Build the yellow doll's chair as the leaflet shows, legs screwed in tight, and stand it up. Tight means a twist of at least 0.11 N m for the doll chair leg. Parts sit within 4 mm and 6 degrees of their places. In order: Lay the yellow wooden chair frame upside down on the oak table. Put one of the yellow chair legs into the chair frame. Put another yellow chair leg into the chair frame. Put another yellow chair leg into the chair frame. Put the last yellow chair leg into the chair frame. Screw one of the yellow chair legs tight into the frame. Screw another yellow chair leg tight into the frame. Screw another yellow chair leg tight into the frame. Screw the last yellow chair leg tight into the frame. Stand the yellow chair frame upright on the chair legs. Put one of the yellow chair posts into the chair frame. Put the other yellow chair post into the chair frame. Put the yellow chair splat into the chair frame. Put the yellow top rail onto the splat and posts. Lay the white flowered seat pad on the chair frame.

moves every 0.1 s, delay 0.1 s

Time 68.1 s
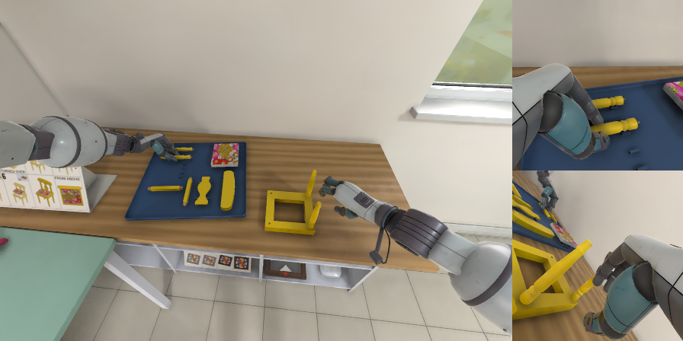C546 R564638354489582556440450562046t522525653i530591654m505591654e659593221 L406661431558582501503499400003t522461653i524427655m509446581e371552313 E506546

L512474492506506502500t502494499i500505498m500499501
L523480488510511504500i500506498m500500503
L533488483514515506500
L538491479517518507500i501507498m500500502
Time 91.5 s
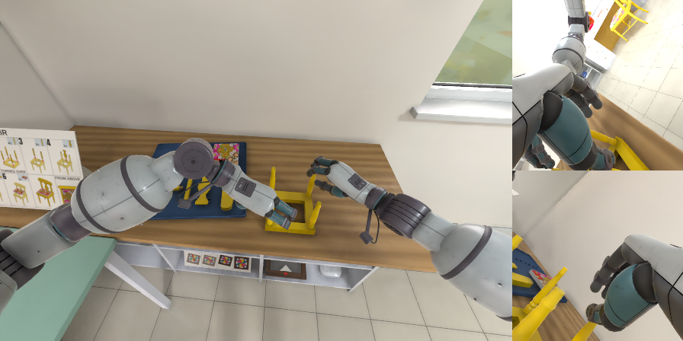C546 R549623366458563565447425540019t522538653i530578654m505577654e656595233 L511619328537591517416525548065t521486653i533397655m509403655e374604290 E506546

R496509502500482502500t500508498i500495498m501497499e504476530 L507481499480482521500t500491500i500511500m500511500
R497514500498481501500t500499500i500501500m501500500e501480531 L506484499480478522500t500491500i500511500m500505500
R499518497496478498500t500499500i500501500e499479534 L506484501481473525500t500490500i500511500m500505500
R502523495494478495500t500503500i500498500m500499500e498477536 L506487504483468526500t500491500i500506500
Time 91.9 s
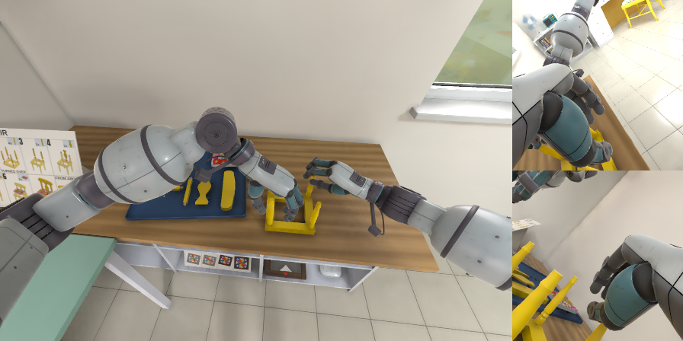C546 R547626366440560553443422524013t522542652i530575653m506575654e658585245 L513612326506599492402508518041t521474653i534411655m509416655e384596306 E506546

R505526493492478492500t501511497i500493498m500497499e496477535 L505491507487464525500t500497500i500505500
R509528491490480489500t501513496i500491497m500496498 L503496508491462524500i500502500
R511527490488482487500t499495502i500504502m500502501 L502497509495460522500t500498499i500503499m500502499
R511529491488486487500t499490503 L501501510499458519500t500498500i500501500m500501500
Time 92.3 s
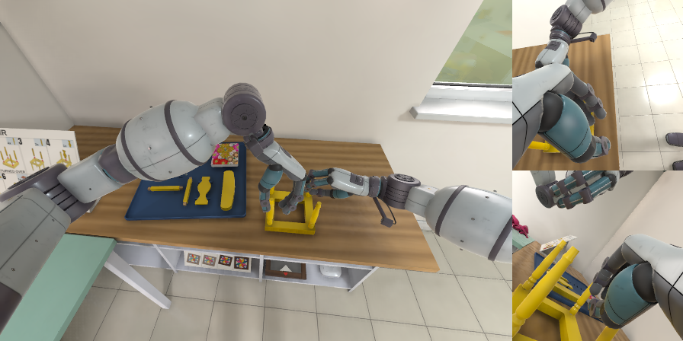C546 R549637362434570527430430512003t522548650i530570652m506574653e656577258 L514608328481592467409471471029t521468653i534418655m509418655e395587318 E506546

R511529493490489488500i500507502 L501504512502457516500t500498500i500501500m500501500
R507528495493492491500 L499507514506457514500i500499500m500499500e509484511
R503526498 L499508515508457512500e505471514
R501522499 L497508516512457509500e500456516
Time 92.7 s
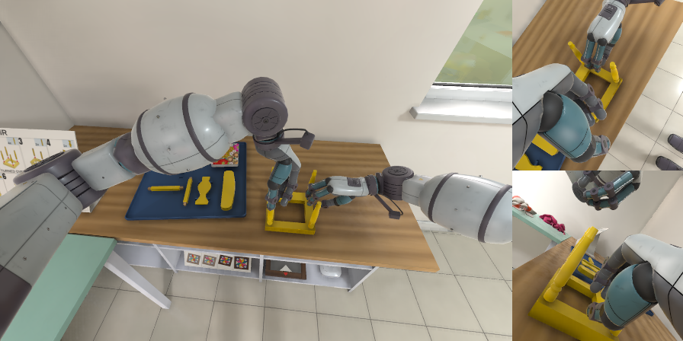C546 R554649358443582507418443508017t521539653i530577654m506577655e653573267 L514609332483588455452453426026t522466653i533420655m509419654e401581324 E506546

R500515499 L496508517515457506500e500455515
R500507500 L495507517517458503500e503453514
L495509516518459502500e510451515
L496513514516466501500e515455514
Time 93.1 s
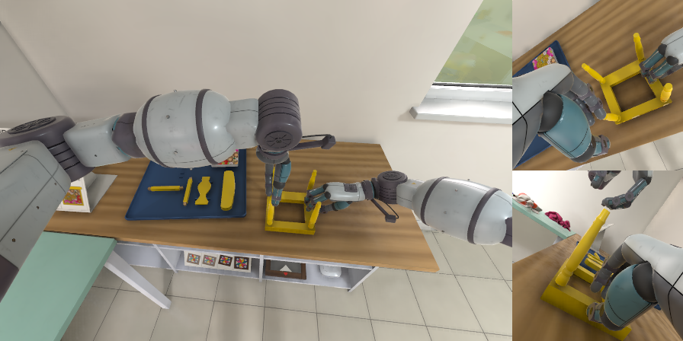C546 R554656358444583506418444508018t521539653i530577654m506577655e651576269 L513613340500594466510466406027t521466653i534419654m509418654e401563330 E506546

L498517510512476501500e516472511
L499518506506486501500e511493506
L500514502e506503502
L500507501501499500500
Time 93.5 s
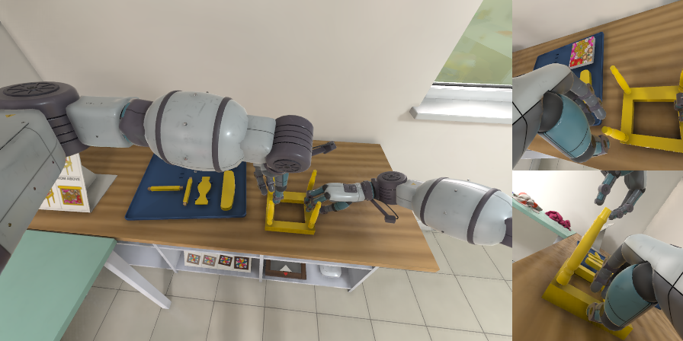C546 R554656358444583506418444508018t521539653i530577654m506577655e651576269 L512620345508598484546482413027t521466653i534419654m509418654e406551335 E506546

hold
L500501499
hold
L500501500
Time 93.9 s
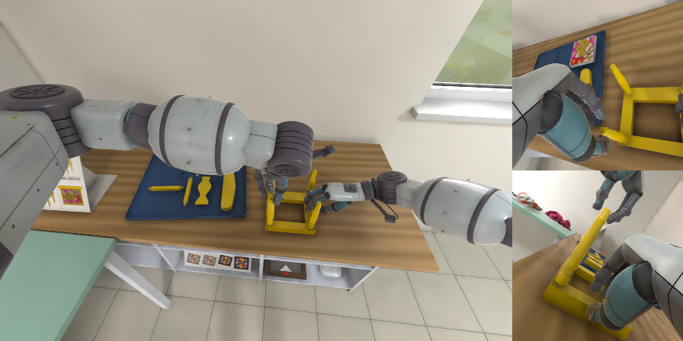C546 R554656358444583506418444508018t521539653i530577654m506577655e651576269 L512621345508599485547483413027t521466653i534419654m509418654e407552335 E506546

R500501500 L500503500
R500502500 L500506500500500501500
R501504500 L500511499
R501507500 L501516499500500500500
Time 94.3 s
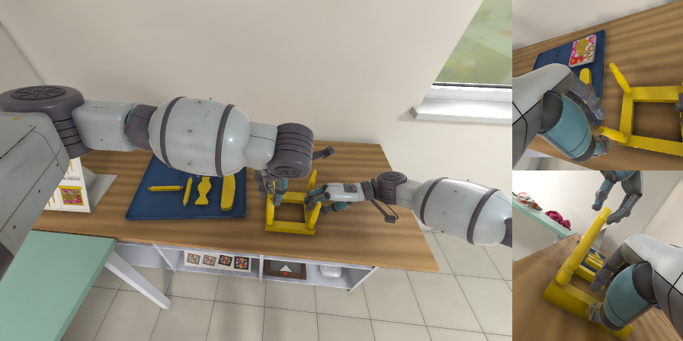C546 R554656358444583506418444508018t521539653i530577654m506577655e651576269 L512623345508599485547483413027t521466653i534419654m509418654e408553335 E506546

R501508499 L501516499
R501508499500499499500 L500511500
R501506500 L500505500t500496500i500504500m500504500
R500507500 Lt500495500
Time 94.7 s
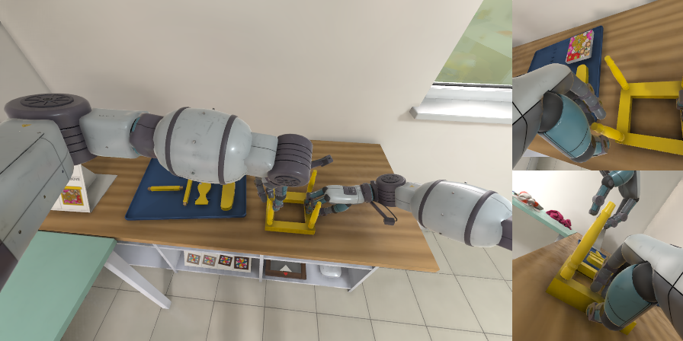C546 R554659358444583505417444508018t521539653i530577654m506578655e650577269 L512628345508599485547483413027t521466653i534419654m509418654e408556334 E506546

R500507500m499499500 Lt500495500i500505500m500504500
Lt500496500i500505500m500505500
Lt500496500i500505500
Rm500497500 Lt500496500i500505500m500505500
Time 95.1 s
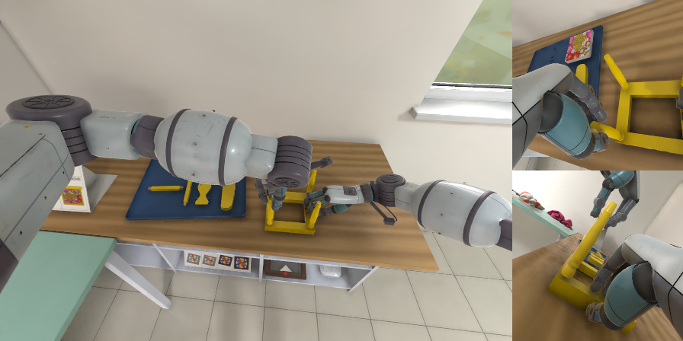C546 R554659358444583506418444507019t521539653i530577654m506579654e650578270 L513629345508599485547483413016t522460653i534424655m509423654e408557335 E506546

Lt500496500i500505500m500505500
Rm500496500 Lt500496500i500505500m500505500
Lt500498500i500500499m500505500
L500501502t500501500m500505500
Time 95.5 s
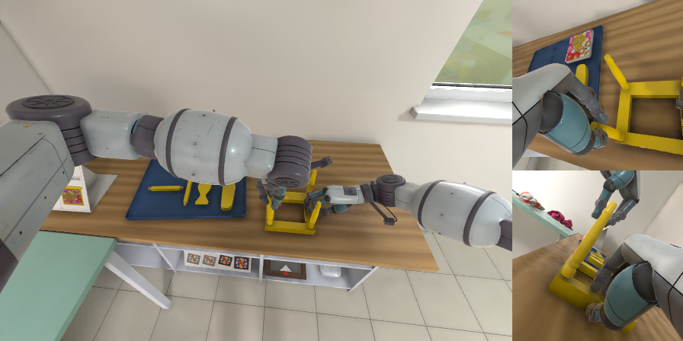C546 R554659358444583506418444507019t521539653i530577654m506579654e650578270 L513629345508599485547483413007t522456653i534429655m509430654e408557334 E506546

Rm500496500 Lt500498500i500501500m500502500
Lt500492498i499505500m500501499
Rm500495500 Lt500489497i499507499m500502498
Lm500503498
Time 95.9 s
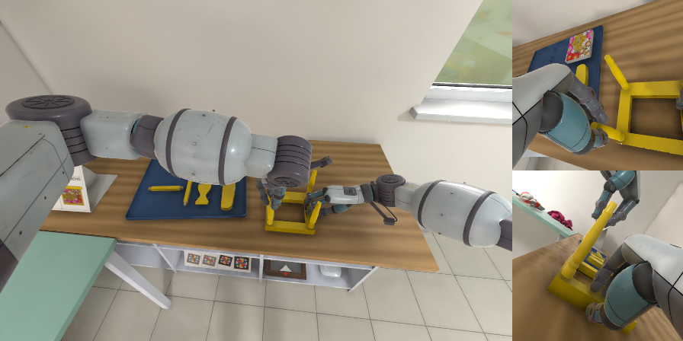C546 R554659358444583506418444507019t521539653i530577654m506579654e650578270 L512629345508599485547483413005t522456654i534429655m509432655e408557335 E506546

L501500501500507500500t501488496i499506497m500505497
Rm500495500 L501500502499529500500e481485495
L502501502499549500500
L501500502499557499500t501487496i498506498e462478487
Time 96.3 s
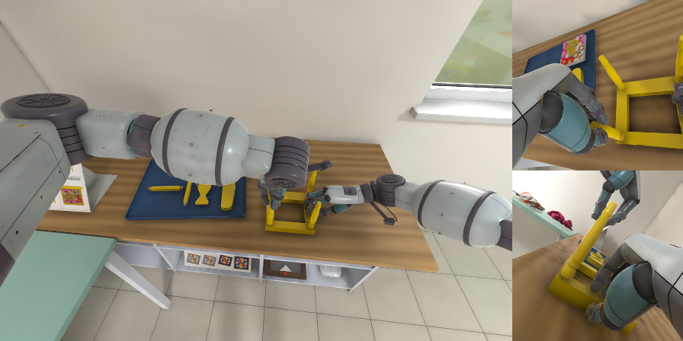C546 R554659358444583506418444507019t521539653i530577654m506578655e650578270 L512629345505599484531483407003t522455653i534431654m509432654e405555334 E506546

L501500500499556499500t501485495i498507498m499506497
L501500501499553499500t501484495i498509498m499507497e470483487
L501500501499549499500i498509497
L501500501498546499500t501485495e484485492
